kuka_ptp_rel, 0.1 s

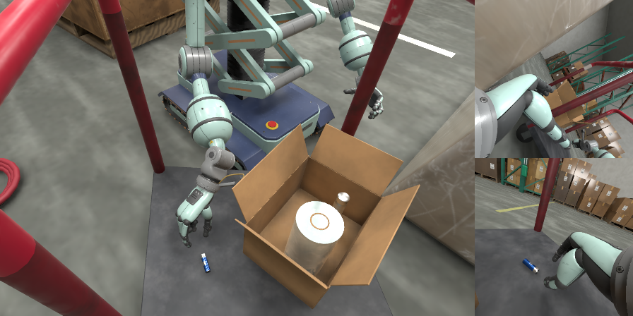R joints 7 12 21 66 -41 -50 96, 453 -584 221, 29 -20 -94, -3 -98 20, 24, tips 15 20 125, 15 74 126, 6 44 74, -10 40 66. L joints 15 25 -43 52 -13 59 135, 466 106 338, -11 -98 17, -99 11 3, 96, tips 15 12 123, 21 -106 124, 4 -106 125, -13 -107 122. Torso joints 21. Camera 777 -740 935, -49 45 -75, 66 75 1

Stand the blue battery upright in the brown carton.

R: PTP_REL {A1 0.41, A2 -0.15, A3 0.26, A4 -1.10, A5 -1.20, A6 0.86, A7 6.20}
R: GRIP(15.7)
R: SET_thumb({thumb_x 0.0, thumb_y 1.5, thumb_z 0.0})
R: SET_index({index_x 0.1, index_y -1.0, index_z 0.0})
